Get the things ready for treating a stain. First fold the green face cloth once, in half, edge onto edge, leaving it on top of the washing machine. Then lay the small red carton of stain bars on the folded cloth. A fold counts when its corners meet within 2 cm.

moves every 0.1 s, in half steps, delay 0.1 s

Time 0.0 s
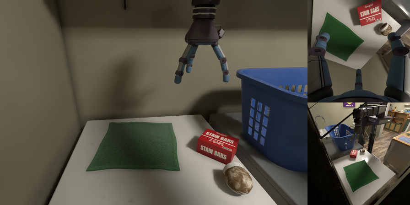C523 R536529379500600500513500401142t500418647i571541647m429541647e549468357

hold
R490500488500502500500t500506500i495497500m505497500
R476500470500506500500t500512500i490494500m510494500
R456500445500510500500t500511500i490494500m510494500
R439500424500512500500t500509499i491495499m509495499
R428500410500514500500t500506500i491495500m509495500
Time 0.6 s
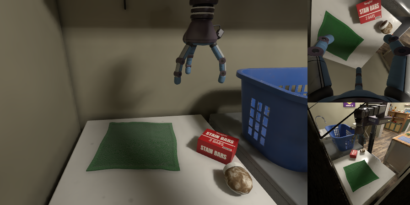C523 R531529373500600500510500400120t500431647i559534647m441534647e545468352

R425500405500516500500t500505500i490495500m510495500
R429500412500516500500t500506500i490494500m510494500
R441500426500514500500t500507500i490494500m510494500
R459500448t500508500i490494500m510494500
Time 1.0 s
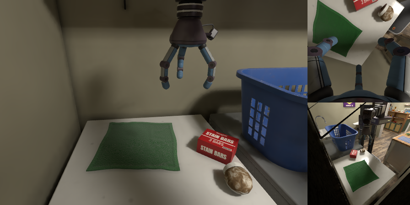C523 R520529359500600500501500400097t500439647i547527647m453527647e536468339

R476500470t500508500i490494500m510494500
Rt500508500i490494500m510494500
Rt500508500i490494500m510494500
Rt500508500i489494500m511494500
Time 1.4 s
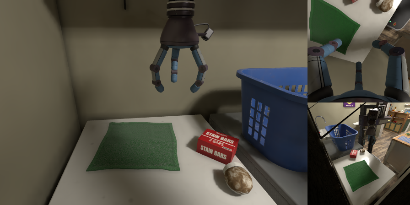C523 R517529355500600500499500400071t500450647i535520647m465520647e534468336

Rt500511500i489494500m511494500
Rt500512500i495497500m505497500
Rt500512500i496498500m504498500
Rt500512500
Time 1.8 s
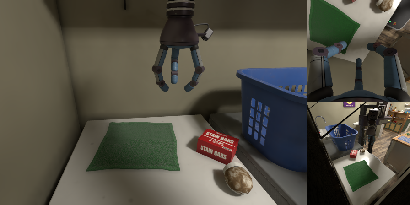C523 R517529355500600500500500400048t500464647i526515647m474515647e534468336

Rt500506498i490494496m510494496
Rt500501500i499499500m501499500
R500502500t500503499i498498499m502498499
R500510500t500512497i489494496m511494496e501510501
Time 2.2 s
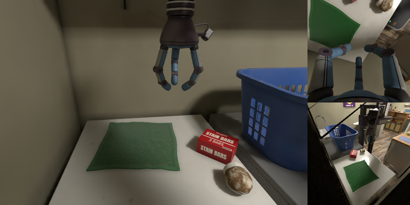C523 R517529355500600500500500400037t500470646i521512646m479512646e534468336

R500520500t500501501i503502501m497502501e501520501
R500534500t500498502e501534501
R500546500e501546501
R500560500t500499500e501554501
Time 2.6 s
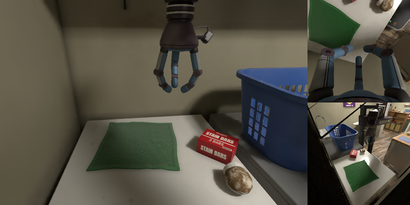C523 R517533355500600500500500400038t500473647i523513646m477513646e534472336

R500570500e500560500
R500576500e500562500
R500576500e500564500
R500578500e500564500
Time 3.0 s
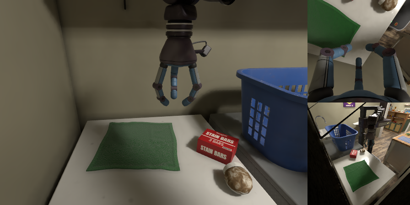C523 R517543355500600500500500400040t500472646i524514647m476514647e534481336

R500576500e500564500
R500576500e500564500
R500576500e500564500
R500578500e500564500
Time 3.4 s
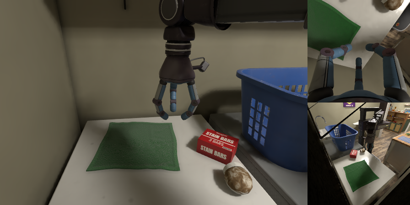C523 R517553355500600500500500400040t500472646i524514647m476514647e534491336

R500578500e500564500
R500578500e500564500
R500576500e500564500
R500576500e500564500
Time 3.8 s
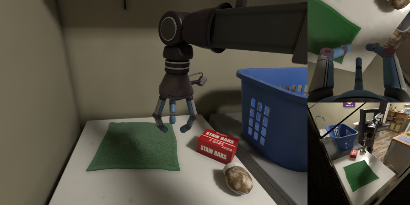C523 R517563355500600500500500400040t500472646i524514647m476514647e534501336

R500578500e500564500
R500578500e500564500
R499578499e500564500
R499576499e500564500
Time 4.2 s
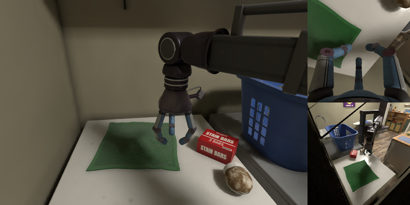C523 R517571355500600500500500400040t500472646i524514647m476514647e534511336

R499576499e500564500
R500576500e501564501
R500574500e501564501
R500566500e501564501
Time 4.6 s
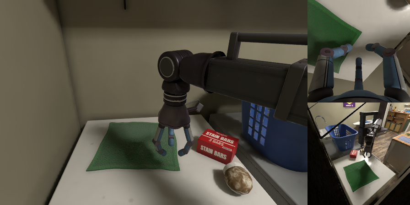C523 R517581355500600500500500400040t500472646i524514647m476514647e534521336

R500556500e501556501
R500542500e501542501
hold
hold
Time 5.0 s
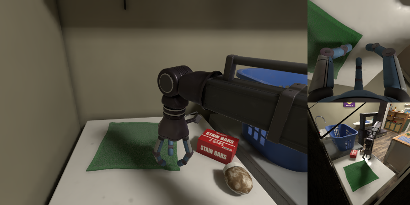C523 R517590355500600500500500400040t500472646i524514647m476514647e534529336

hold
hold
R497500509
R495500514
R495500514
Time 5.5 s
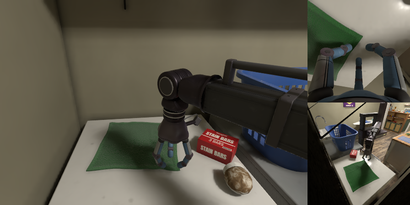C523 R517590355500600500500500400040t500472646i524514647m476514647e533529337

R496500510
hold
hold
hold
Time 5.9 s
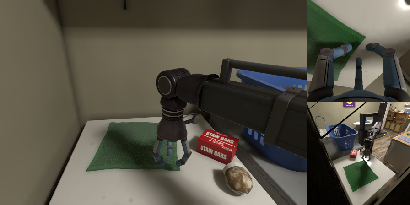C523 R516591357500600500500500400040t500472646i524514647m476514647e533529338

R500502500
R500510500e501512501
R500528500e501528501
R500546500e501544501
R500556500e501556501
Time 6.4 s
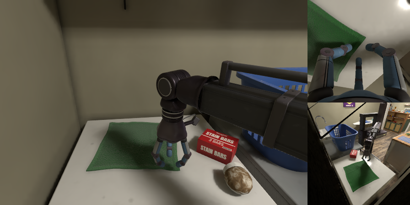C523 R517593357500600500500500400040t500472646i524514647m476514647e533532338

R500556500e501556501
R500542500e501542501
hold
R499500501t500498501i501500500m499500500
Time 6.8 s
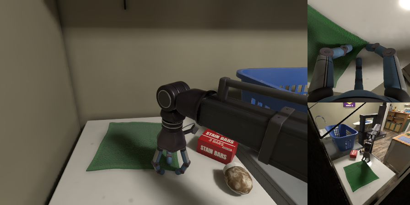C523 R517599357500600501500501400040t500473646i524514647m476515647e533538338

Rt500498501i501500500m499500500
R499502501t500497501
Rt500496501
Rt500495502
hold
Rt500495502
R499504501t500494502
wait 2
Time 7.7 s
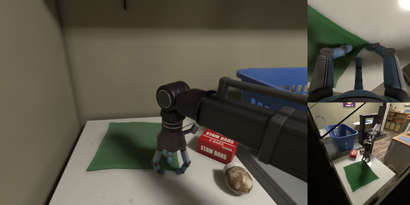C523 R517599357500600501499501400040t500473646i525514646m475514646e533538338

R499504501t500493503m499501501
hold
Rt500492503i501501501
hold
Rm499502501
hold
Rt500501502i497499501m503499501
Rt500502501
Rt500500501i496498501
Rt500498500m504498500
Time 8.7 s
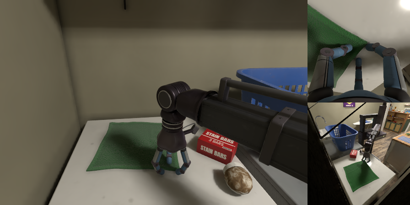C523 R517599357500600501500501400040t500473646i525514646m475514646e533538338

Ri496498500
Ri495498500m505498500
Rt500498501
Rt500497501
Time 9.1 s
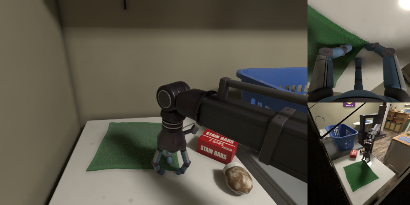C523 R517599357500600500500500400039t500472645i524513646m477512646e533538338

Rm504499500
Ri500501500m504499500
hold
Rm503499501
Rt500496502i501501501
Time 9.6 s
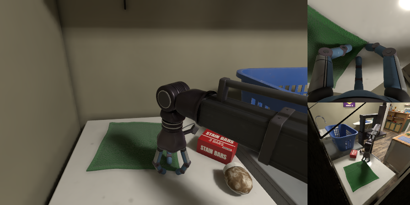C523 R517600357500600501500501400036t500472645i524513646m480511646e533538338

hold
Rm503498501
hold
Rm503498501
Rm504498501
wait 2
Rm504498500
hold
